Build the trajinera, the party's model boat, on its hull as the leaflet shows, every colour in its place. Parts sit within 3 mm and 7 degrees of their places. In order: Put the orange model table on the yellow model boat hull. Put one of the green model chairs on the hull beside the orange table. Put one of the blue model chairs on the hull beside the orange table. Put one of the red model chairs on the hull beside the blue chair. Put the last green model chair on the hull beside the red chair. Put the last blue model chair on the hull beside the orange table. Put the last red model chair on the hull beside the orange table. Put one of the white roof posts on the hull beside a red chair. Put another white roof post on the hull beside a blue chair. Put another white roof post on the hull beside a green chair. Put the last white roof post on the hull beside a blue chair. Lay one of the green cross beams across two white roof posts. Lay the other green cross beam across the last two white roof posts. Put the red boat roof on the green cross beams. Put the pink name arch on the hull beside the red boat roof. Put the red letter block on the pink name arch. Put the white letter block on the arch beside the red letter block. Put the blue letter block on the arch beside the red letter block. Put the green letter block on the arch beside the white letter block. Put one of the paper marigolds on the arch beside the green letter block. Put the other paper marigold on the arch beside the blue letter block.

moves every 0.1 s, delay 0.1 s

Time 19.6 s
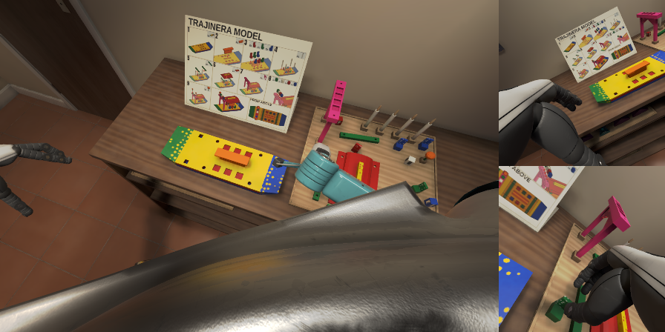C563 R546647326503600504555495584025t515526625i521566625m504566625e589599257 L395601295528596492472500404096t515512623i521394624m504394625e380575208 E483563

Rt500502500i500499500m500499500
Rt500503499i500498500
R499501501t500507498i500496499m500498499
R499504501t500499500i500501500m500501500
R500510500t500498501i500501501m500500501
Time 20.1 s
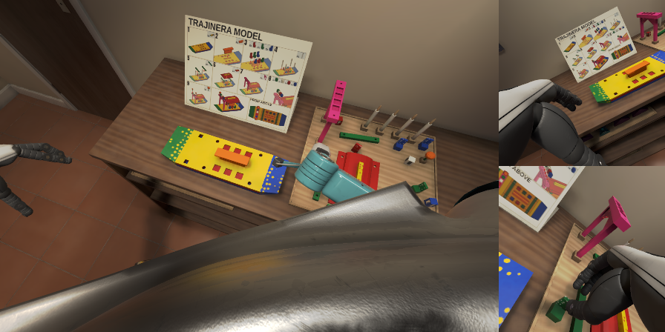C563 R546647326503600504555495584017t516532623i521563625m504564624e589599257 L395601295528596492472500404096t515512623i521394624m504394625e380575208 E483563

R500514500i500502501m500501501
R500514500
R500510500
R500505499
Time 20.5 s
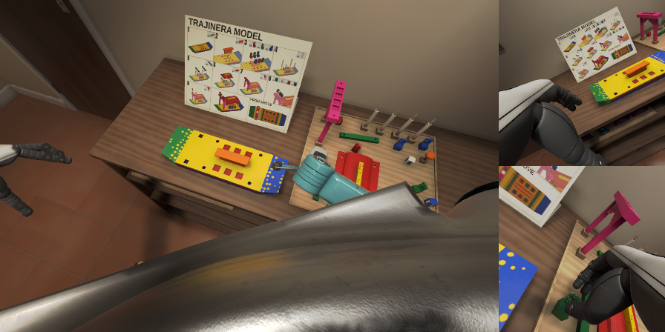C563 R546653326503600504555495584022t515528624i521565626m504565625e588600256 L395601295528596492472500404096t515512623i521394624m504394625e380575208 E483563

hold
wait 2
Rt500506500i500494500m500495500
hold
Rt500506500i500494500m500495500
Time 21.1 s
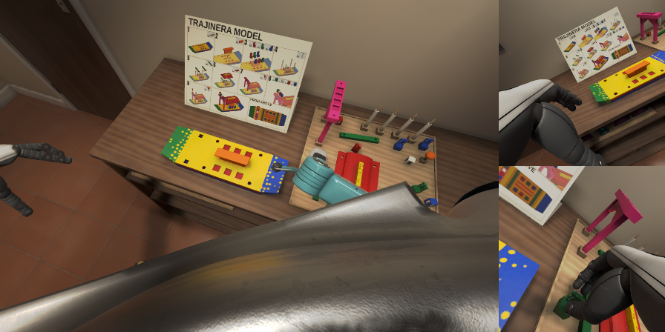C563 R546653326503600504555495584020t515529625i521564626m504564625e588600256 L395601295528596492472500404096t515512623i521394624m504394625e380575208 E483563

Rt500505500i500494500m500494500
Rt500505500i500494500m500495500
Rt500505500i500494500m500494500
Ri500494500m500494500
